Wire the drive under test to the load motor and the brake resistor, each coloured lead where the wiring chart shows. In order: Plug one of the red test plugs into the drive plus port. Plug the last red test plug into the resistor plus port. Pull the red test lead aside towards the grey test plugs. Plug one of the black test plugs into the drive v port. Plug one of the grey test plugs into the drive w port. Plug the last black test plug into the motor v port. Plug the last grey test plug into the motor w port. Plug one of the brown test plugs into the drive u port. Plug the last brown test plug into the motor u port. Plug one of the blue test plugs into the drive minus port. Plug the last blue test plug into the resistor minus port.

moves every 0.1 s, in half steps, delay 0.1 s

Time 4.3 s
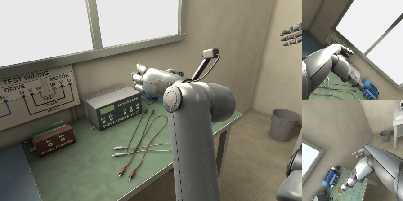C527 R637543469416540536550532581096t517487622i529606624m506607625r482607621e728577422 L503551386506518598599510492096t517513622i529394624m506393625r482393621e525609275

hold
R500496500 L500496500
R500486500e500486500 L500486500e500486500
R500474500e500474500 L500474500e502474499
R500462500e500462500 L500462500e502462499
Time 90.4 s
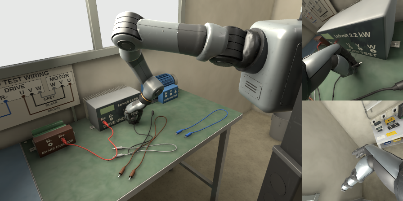C527 R671505511438540567578532554096t517487622i529606623m506607625r482607621e735540431 L476642466502600508600498501006t516464623i525441625m506442624r487460563e483526408

L506494498499498498500
L504480499503494501500i499511496r500500497
L505460496506480506500t502487496i499509497m500505498
L512450491512466510500t502489497i499508498r500499497
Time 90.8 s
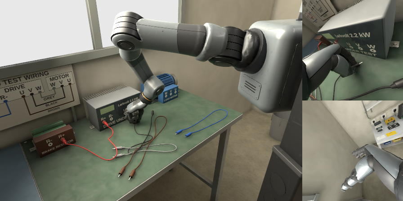C527 R671505511438540567578532553096t517487622i529606623m506607625r482607621e735539431 L476638466500599511600499508006t516464623i525441625m506442624r487460559e483524406

L525448487519450512500t502488496i499508497
L531454486523438511500t503486496i499509497r500499498
L528478490522438509500t503484495m500506498r500499499e502504533
L521500499522444507500i499510496r500499499
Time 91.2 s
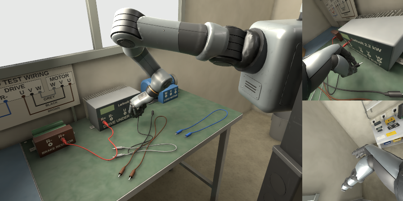C527 R671505511438540567578532553096t517487622i529606623m506607625r482607621e735540431 L481629464488597522591502542006t516465624i524442625m506442624r487458557e483524408

L509510507516462503500m500507497r500499499
L500512506509478501500t503486495i499509497m500506497
L499510503504490501500t503488496i499507498m500505498
L498506501m500504498
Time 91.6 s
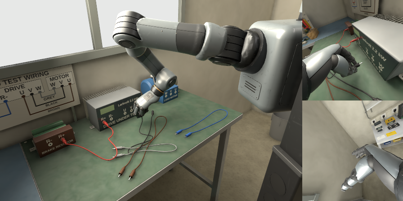C527 R671505511438540567578532553096t517487622i529606623m506607625r482607621e735539431 L482631465479594527577499563006t516465624i524442625m506442624r486457556e483526413

hold
L501500502500500500500
hold
hold
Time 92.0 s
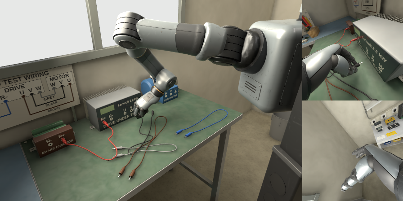C527 R671505511438540567578532554096t517487622i529606623m506607625r482607621e735540431 L482631465479594528577499564006t517465624i525442625m506442624r486457556e483526413

hold
L498500501497498497500
L496502506494496494500
L490504512488496490500
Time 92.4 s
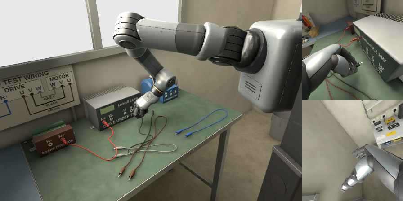C527 R671505511438540567578532554096t517487622i529606623m506607625r482607621e735540431 L482631465480595525576498565006t517465624i525442625m506442624r486457556e483526414

L487504516484494485500
L485504516483494483500
L485504518486494484500
L485502518488496490500
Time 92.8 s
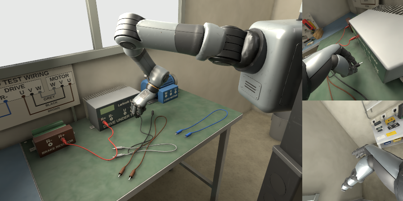C527 R671505511438540567578532554096t517487622i529606623m506607625r482607621e735540431 L479632469491599512572498569006t517465624i525442625m506442624r486457556e484527417

L485500518491498493500
L485500516496500495500
L486500514497500497500
L488500513
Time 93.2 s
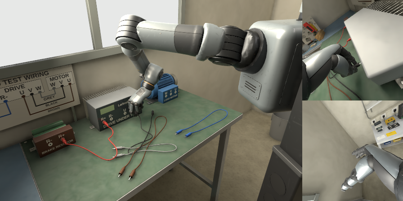C527 R671505511438540567578532554096t517487622i529606623m506607625r482607621e735540431 L476633472494600508572498569006t517465624i525442625m506442624r486457556e484529420

L490500512
L493500509
L494500506
Lt503487496i499509497m500505498
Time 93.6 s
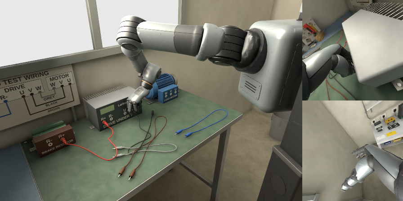C527 R671505511438540567578532554096t517487622i529606623m506607625r482607621e735540431 L475633474495600507572499569006t516464624i525442625m506442624r486457556e484529421

Lt503486495m500506497
Lt504484495i499510497m500507497
hold
Li499510496
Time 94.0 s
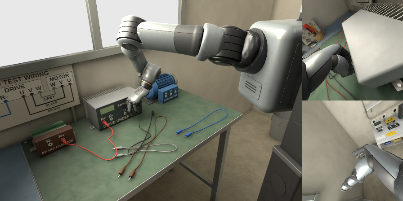C527 R671505511438540567578532554096t517487622i529606623m506607625r482607621e735540431 L475633474495600507572499569006t516464624i524442626m506442624r486457556e484529421

hold
Lt504481493i499511495m500508496
L498500505t505477491i499513495m500509495
L496500506m500510495
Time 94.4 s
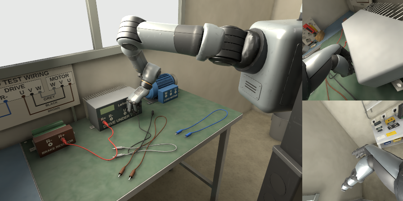C527 R671505511438540567578532554096t517487622i529606623m506607625r482607621e735540431 L475633474495600507572499569005t516464624i524442625m506443623r486457556e484529421

L493500509
L491500512
L490500512
L491500510
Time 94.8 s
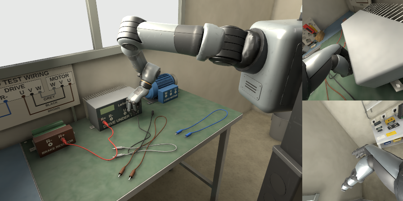C527 R672505511438540567578532554096t517487622i529606623m506607625r482607621e735540431 L474633474495600507572499569005t516464624i524443625m506443623r486457556e484530422

hold
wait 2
L495500508t507470486i499516493m500513494
L496500506t506476490i499513495m500510495
L497500503t502492498i500504499m500504499
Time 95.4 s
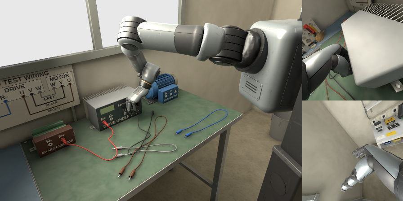C527 R672505511438540567578532554096t517487622i529606623m506607625r482607621e735540431 L474633474495600507572499569004t516463623i524443625m506443623r486457556e484530421

L501500502t500501500i500499500m500499500
L501500502t500502500i500499500m500499500
L500502500t500502500i500498500m500498500
Lt500502500i500498500m500498500
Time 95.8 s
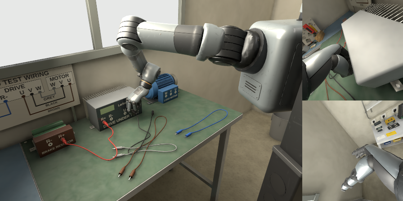C527 R671505511438540567578532553096t517487622i529606623m506607625r482607621e735540431 L474632474495600508572499569009t516466624i525440625m506441624r486457556e484529421

L502500499500498500500t500506500i501494500m500494500r500501502
L506500498501492502500t501506499m500492500r500501505
L509502495501486502500t501504500m500494501r500503506
L513502489503478503500i500499499m500499500r500502506
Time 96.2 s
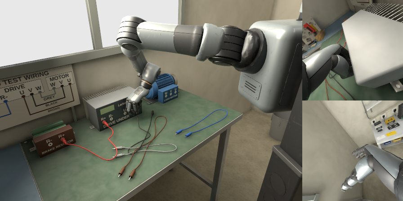C527 R671505511438540567578532553096t517487622i529606623m506607625r482607621e735540431 L475633474493599508569499572020t516471623i525435625m506434624r487458559e484530422

L516502486504472505500t501497500i500505499m500502500r500501506
L515502488503474503500t500494500i499506500m500505500
L510502492501480502500
L506502494500488500500t500496500i500505500m500504500
